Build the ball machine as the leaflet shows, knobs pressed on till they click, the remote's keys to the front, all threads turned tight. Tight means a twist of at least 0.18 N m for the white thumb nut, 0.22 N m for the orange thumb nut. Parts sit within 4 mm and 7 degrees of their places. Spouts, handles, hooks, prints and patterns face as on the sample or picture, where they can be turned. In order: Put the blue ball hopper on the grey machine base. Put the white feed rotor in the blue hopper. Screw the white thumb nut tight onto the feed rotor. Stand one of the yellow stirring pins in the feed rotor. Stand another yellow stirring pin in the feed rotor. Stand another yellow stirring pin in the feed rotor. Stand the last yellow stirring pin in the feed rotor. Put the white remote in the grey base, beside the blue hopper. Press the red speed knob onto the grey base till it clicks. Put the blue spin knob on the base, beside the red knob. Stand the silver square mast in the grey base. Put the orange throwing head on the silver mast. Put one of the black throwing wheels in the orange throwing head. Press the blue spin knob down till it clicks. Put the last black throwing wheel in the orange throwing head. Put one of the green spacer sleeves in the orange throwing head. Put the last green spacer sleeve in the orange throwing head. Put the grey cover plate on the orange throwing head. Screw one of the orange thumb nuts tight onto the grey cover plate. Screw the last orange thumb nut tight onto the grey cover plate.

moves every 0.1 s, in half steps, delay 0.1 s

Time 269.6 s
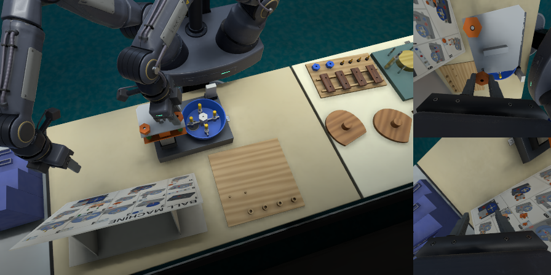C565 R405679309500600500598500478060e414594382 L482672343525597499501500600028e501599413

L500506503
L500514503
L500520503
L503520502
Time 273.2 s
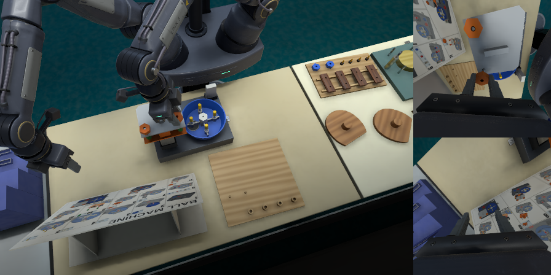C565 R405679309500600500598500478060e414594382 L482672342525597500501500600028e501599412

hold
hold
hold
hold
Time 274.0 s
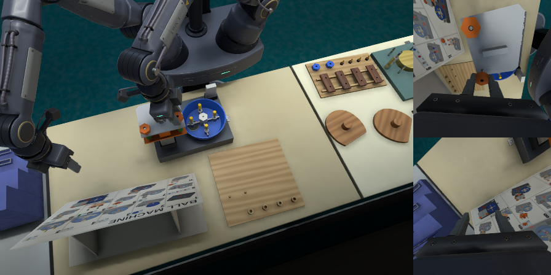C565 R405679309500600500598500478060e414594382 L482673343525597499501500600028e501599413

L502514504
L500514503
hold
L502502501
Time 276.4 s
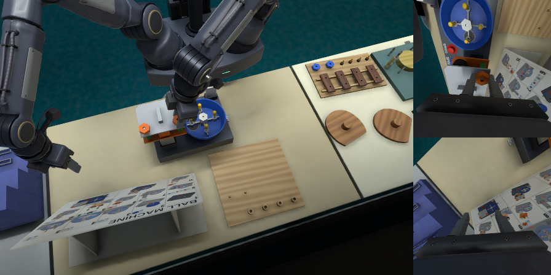C565 R405679309500600500598500478060e414594382 L482678343475597501496500400029e548593396

L502502504502612501500
L502502504500612500500
L502502504502612501500
L500502503502612501500
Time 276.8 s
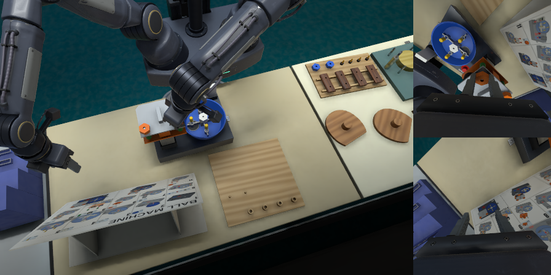C565 R405679309500600500598500478060e414594382 L482678344482597518431500428029e548603386

L502502504500614500500
L502502504500604500511
L503502502503568500500
hold
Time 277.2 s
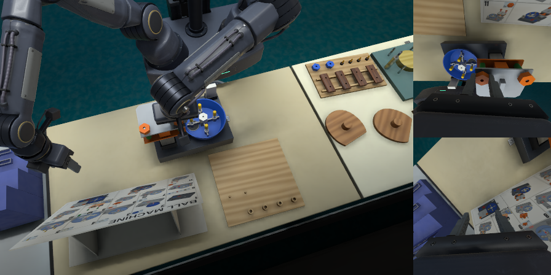C565 R405679309500600500598500478060e414594382 L482678343498597525400500490029e542611380

L503502502500504500500
hold
L502498504
hold
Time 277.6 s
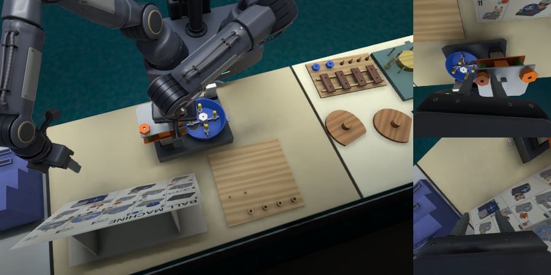C565 R405679309500600500598500478060e414594382 L482678343498597525400500492040e541611380

hold
hold
L500498503498452499500
L499498502494402498500
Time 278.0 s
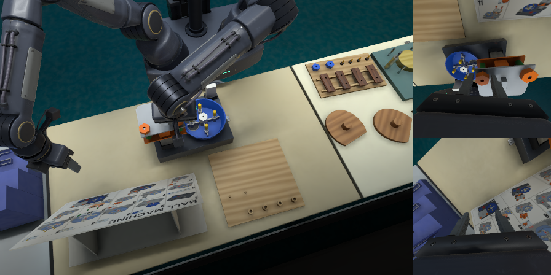C565 R405679309500600500598500478060e414594382 L482678344495597525402501479040e543610381

L502498501494384498500
L502498501495382496500
L502498501496380495500e501448546
L499498502496380495500
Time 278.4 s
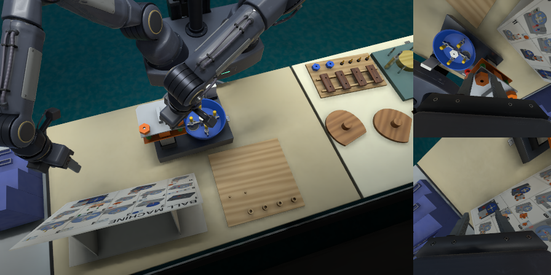C565 R405679309500600500598500478060e414594382 L482678343482598508464500407040e547599390

L502498501498384496500
L502498501501386496500
L502498501502382494500
L502498501502382494500
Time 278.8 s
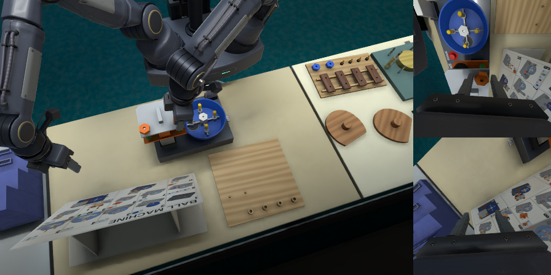C565 R405679309500600500598500478060e414594382 L482678343485599494537501407040e541591399

L503498502504382495500
L503498502505382496500
L502498504505382496500
L500498503504384498500
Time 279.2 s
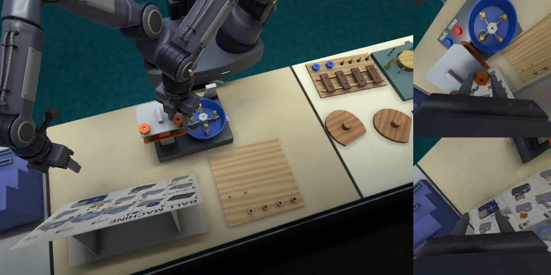C565 R405679309500600500598500478060e414594382 L482678343498599489598500480040e529588406

L502500504506384499500
L503500502506384502500
L503498502506384502500
L500498503503382502500
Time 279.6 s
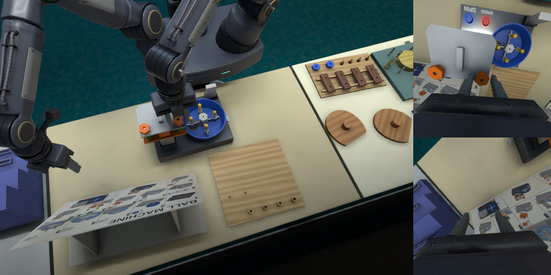C565 R405679309500600500598500478060e414594382 L482678343504600495578500562040e519590409

L500498503502382504500
L502498504502384504500
L502498504502380507500
L500500503500384507500
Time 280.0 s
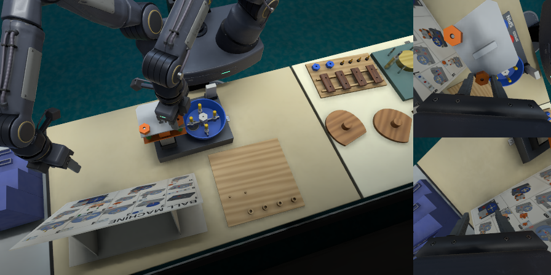C565 R405679309500600500598500478060e414594382 L482678343504600500513500599040e512593411

L500498503498384506500e468510516
L500500503499390504460
L500500503498430503500
hold
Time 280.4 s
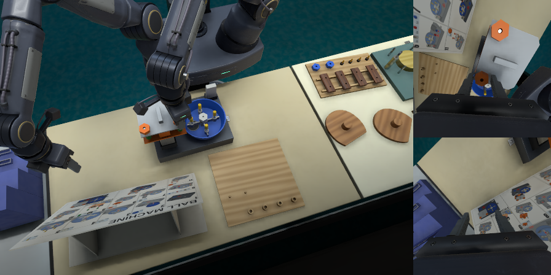C565 R405679309500600500598500478060e414594382 L482678343500600500443500582040e506594414

L503498502
L503498502500500500500
hold
hold
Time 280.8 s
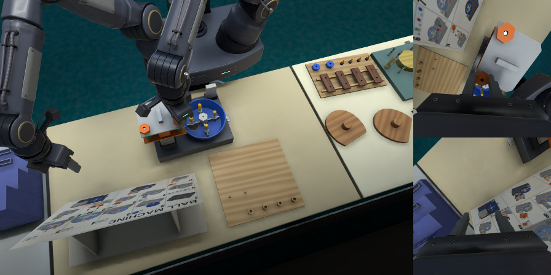C565 R405679309500600500598500478060e414594382 L482678343500600500443500582028e506594414

hold
L502498501500548500507
L502498501500598500500
L500498503500616500500
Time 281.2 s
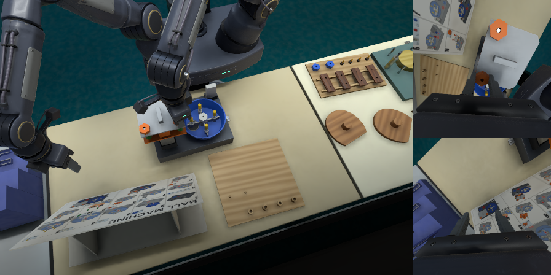C565 R405679309500600500598500478060e414594382 L482678343500600500485500599028e509593412

L502498504500616500500
L502498504500618500500
L500500503500616500500
L500498503500616500500
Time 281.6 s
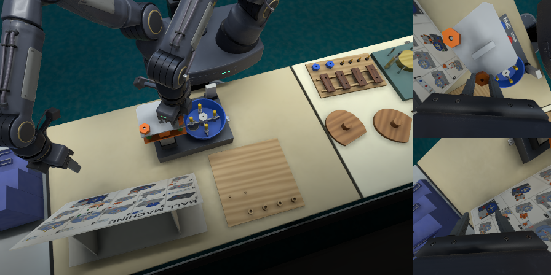C565 R405679309500600500598500478060e414594382 L482678343500600499558501582029e517591408

L500498503501616498500
L502500501501618498500
L503500502500616500500
L502500504500618500500
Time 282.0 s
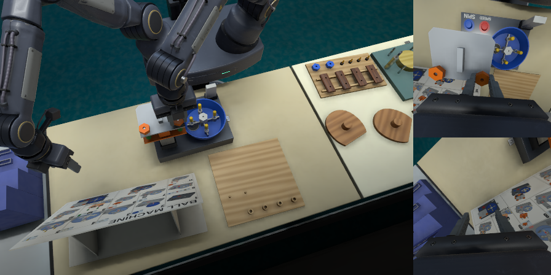C565 R405679309500600500598500478060e414594382 L482678343500600500600500509029e524591404

L502498504500618500500
L500500503500620500500
L502500501500620500500
L502498501500618500500
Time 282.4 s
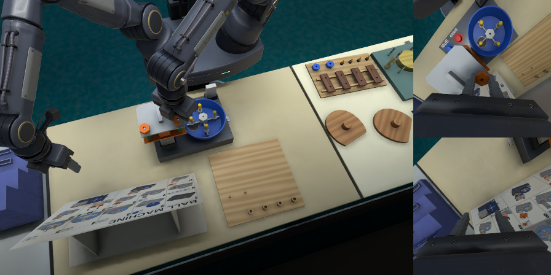C565 R405679309500600500598500478060e414594382 L482678343500600500570500428029e531593399

L502500504500614500500
L502498504500616500500e519510484
L502498504500618500500
L500498503500618500500
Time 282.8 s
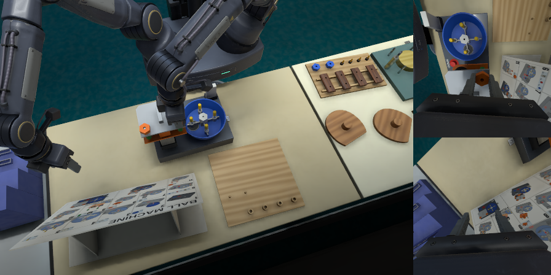C565 R405679309500600500598500478060e414594382 L482678343500600500480500402029e535595395

L502500501500616500500
L502500501500618500500
L502498504500618500500
L502498504500618500500
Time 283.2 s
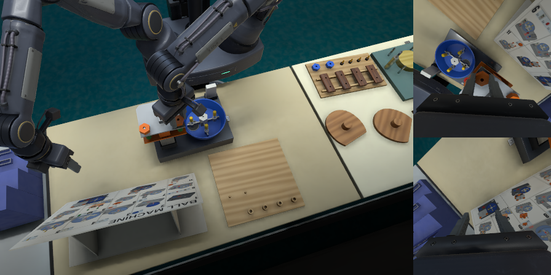C565 R405679309500600500598500478060e414594382 L482678343500600500418500443029e540598391

L500500503500610500511
L502498501500568500500
L502498504500526500500
hold
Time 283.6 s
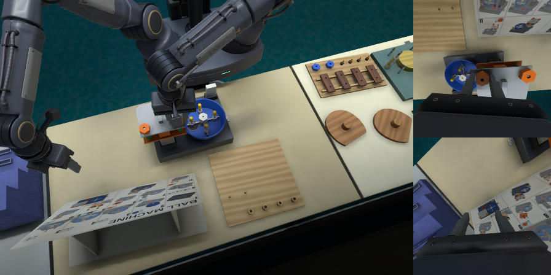C565 R405679309500600500598500478060e414594382 L482678343501600500400501492040e543600389

L500500503
hold
hold
hold
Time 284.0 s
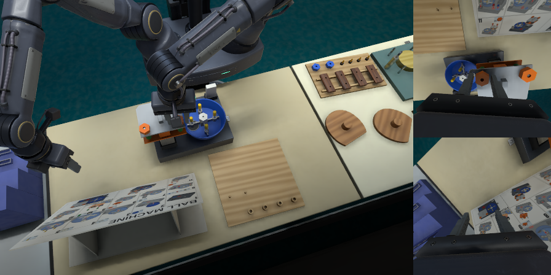C565 R405679309500600500598500478060e414594382 L482679343501600500400501492040e543600389

L500498503500452500500
L500498503500402500500
L503498502500382500500
L503498502499382502500
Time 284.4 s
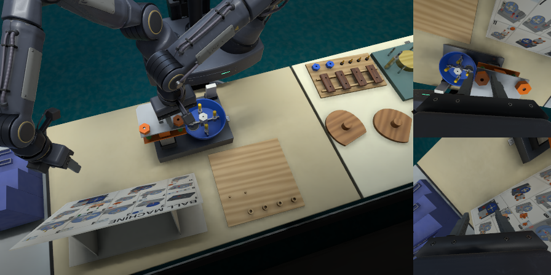C565 R405679309500600500598500478060e414594382 L482679343500600501420501441040e540598391

L502498501500382500500
L500498503500384500500
L500498503500382500500
L502498504500382500500
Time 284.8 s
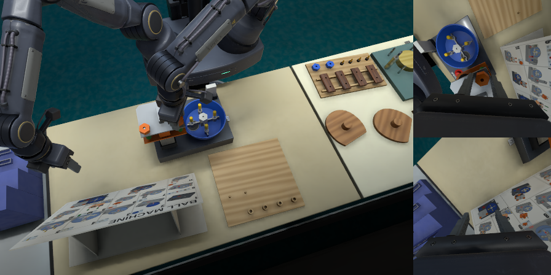C565 R405679309500600500598500478060e414594382 L482679343500600500494500400040e536595395

L500498503500382500500
L502498501498380499500
L502498501500382500500
L502498504500384500500
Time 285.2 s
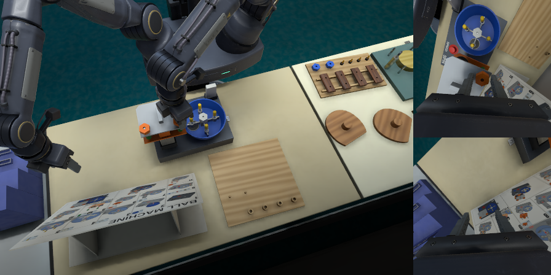C565 R405679309500600500598500478060e414594382 L482678343500600500580500440040e530593400

L502500504500382500500
L500500503500382500500
L502498501500384500500
L502498501500384500500
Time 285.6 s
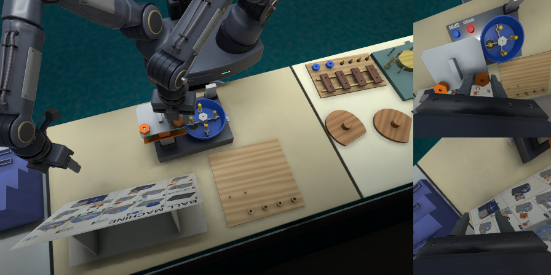C565 R405679309500600500598500478060e414594382 L482679343500600500599500512040e524592404

L502498504500384500500
L500498503500382500500
L500498503500382500500
L502500501498382499500e459506522
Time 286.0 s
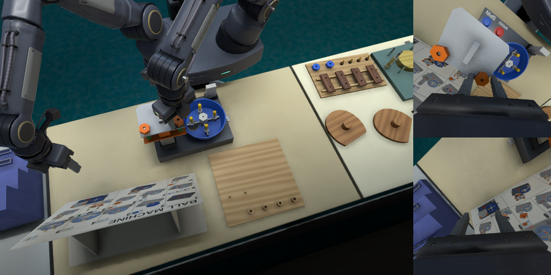C565 R405679309500600500598500478060e414594382 L482678343500600500545500590040e517592408

L503500502498384499500
L502498504500384500500
L503498502500382500500
L502498501500390500460
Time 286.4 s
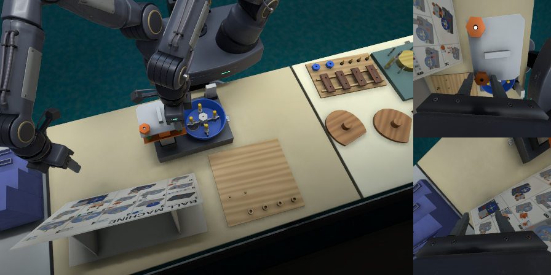C565 R405679309500600500598500478060e414594382 L482678343500600500472500596040e509593412

L500498503500430500500
L500500503498476499500
hold
L502498504499500502500
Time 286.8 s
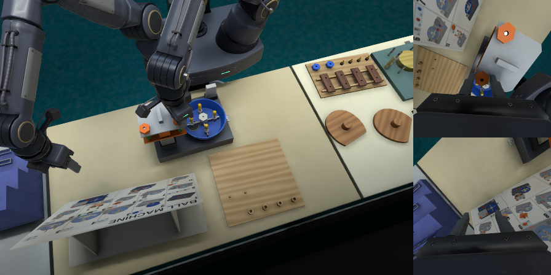C565 R405679309500600500598500478060e414594382 L482679343501600500443501582029e506594414

hold
L502498501
hold
L500498503500500500500
